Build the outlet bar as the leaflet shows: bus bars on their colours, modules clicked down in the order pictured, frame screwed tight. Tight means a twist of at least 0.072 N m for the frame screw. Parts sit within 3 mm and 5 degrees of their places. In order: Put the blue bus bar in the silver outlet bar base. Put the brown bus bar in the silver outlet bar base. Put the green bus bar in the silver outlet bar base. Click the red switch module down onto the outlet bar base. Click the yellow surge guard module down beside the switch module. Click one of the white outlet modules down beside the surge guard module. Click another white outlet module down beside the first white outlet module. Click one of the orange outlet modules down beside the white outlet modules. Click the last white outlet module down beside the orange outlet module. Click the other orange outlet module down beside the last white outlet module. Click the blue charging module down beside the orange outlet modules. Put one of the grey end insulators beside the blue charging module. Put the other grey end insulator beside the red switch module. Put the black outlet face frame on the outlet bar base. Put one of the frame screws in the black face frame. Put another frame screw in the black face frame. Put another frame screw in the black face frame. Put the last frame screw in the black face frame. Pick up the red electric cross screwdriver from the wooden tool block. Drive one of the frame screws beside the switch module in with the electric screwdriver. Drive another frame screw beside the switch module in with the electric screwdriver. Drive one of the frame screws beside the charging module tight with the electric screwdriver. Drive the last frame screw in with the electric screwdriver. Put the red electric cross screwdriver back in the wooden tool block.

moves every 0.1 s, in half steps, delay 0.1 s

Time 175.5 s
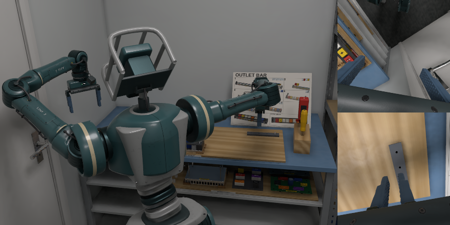C522 R607694662499600500524500597019e590628590 L401636600500600500413500450110e361595539

R570536499
R552536499
R527522501
hold
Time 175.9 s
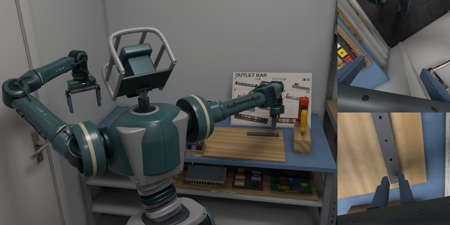C522 R621701662499600500524500597019e589631596 L401636600500600500413500450110e361595539

hold
hold
R500500500
R500504500
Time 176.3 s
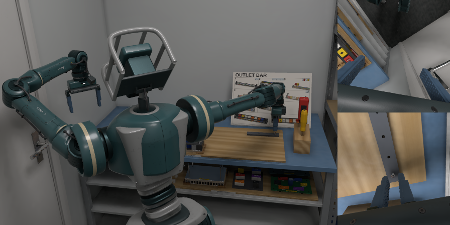C522 R621701662500600500524500597019e589631596 L401636600500600500413500450110e361595539

R500516498
R500526498
R500524500
R500514500
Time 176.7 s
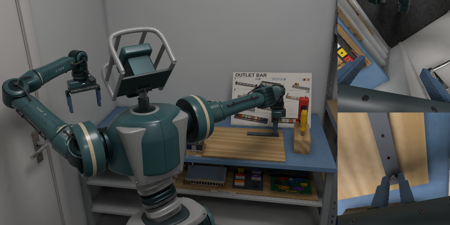C522 R621706662500600500524500597019e588632596 L401636600500600500413500450110e361595539

hold
R500500500
R500500500500500500481
hold
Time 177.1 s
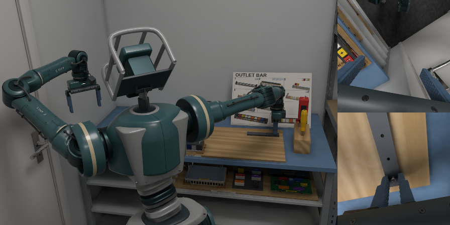C522 R621706662500600500524500597014e588632597 L401636600500600500413500450110e361595539

hold
hold
hold
hold
R500488500
